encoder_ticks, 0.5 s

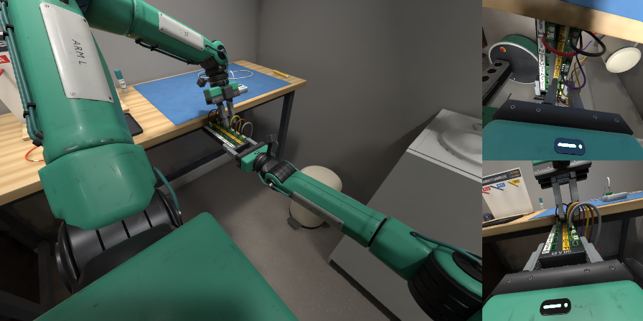R joints 74 -22 -99 65 -111 -9 8, 439 497 811, -2 100 1, 100 2 -1, 70. L joints -9 130 -19 95 -25 68 -108, 462 556 864, 0 -36 -93, 100 1 0, 21. Torso joints 411. Camera 108 69 1210, 48 57 -66, 77 -64 0
2891,1793,926,2789,788,1944,2143,70,1945,3530,1829,3134,1760,2817,820,21,411

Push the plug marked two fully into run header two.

2888,1793,927,2788,786,1939,2141,60,1922,3526,1829,3163,1757,2768,824,21,412
